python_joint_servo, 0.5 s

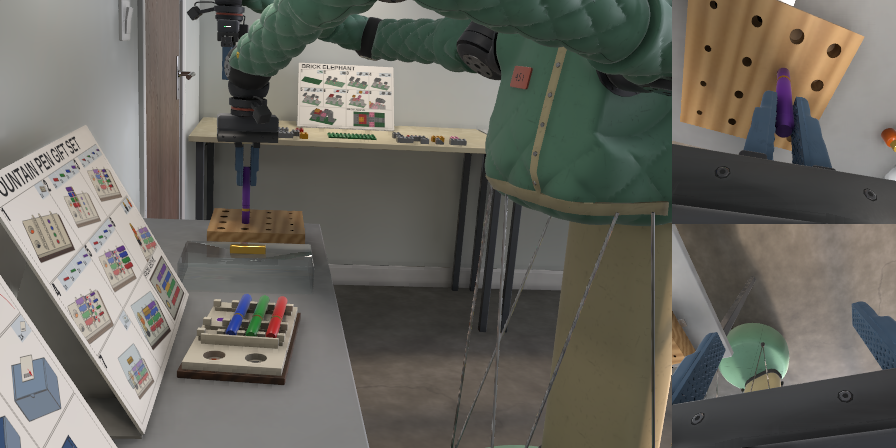R joints 127 93 -113 116 -86 103 -137, 551 -633 305, 0 0 -100, -34 -94 0, 110. L joints 103 5 -110 100 99 -69 167, 637 -223 136, 0 0 -100, 97 -24 0, 14. Torso joints 643. Camera 1089 1123 422, -42 -87 -25, -91 42 5
right.servo_j([2.225, 1.629, -1.981, 2.021, -1.504, 1.799, -2.387])
right.gripper.move(0.110)
left.servo_j([1.792, 0.086, -1.920, 1.746, 1.736, -1.208, 2.917])
left.gripper.move(0.014)
torso.move(0.643)

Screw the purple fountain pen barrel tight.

right.servo_j([2.223, 1.626, -1.983, 2.016, -1.504, 1.795, -2.389])
left.servo_j([1.754, 0.091, -1.902, 1.740, 1.700, -1.230, 2.259])
left.gripper.move(0.000)
